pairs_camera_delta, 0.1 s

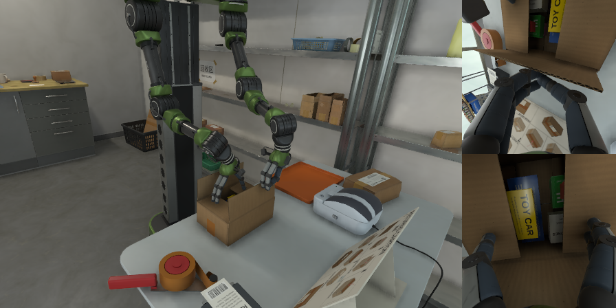R -2 161 1056, 2 95 30, -73 22 -65, 126, tips 0 -80 142, 12 81 143, -12 80 143. L 135 119 970, -42 91 -2, 60 29 75, 0, tips 0 6 144, 12 -3 146, -12 -3 146. Base. Camera 666, 4 -92 -39

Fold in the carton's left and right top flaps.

R: position x=-1 y=+2 z=+1 rotation rx=+0.1 ry=+0.0 rz=+0.0 thumb thumb_x=+0 thumb_y=+0 thumb_z=+0 index index_x=+0 index_y=-1 index_z=+0 middle middle_x=+0 middle_y=-1 middle_z=+0 | L: position x=-27 y=+7 z=+34 rotation rx=+0.1 ry=+0.0 rz=+0.0 thumb thumb_x=+0 thumb_y=-2 thumb_z=+0 index index_x=+0 index_y=+2 index_z=+0 middle middle_x=+0 middle_y=+2 middle_z=+0 | base forward=+0 left=+0 turn_left=+0.0
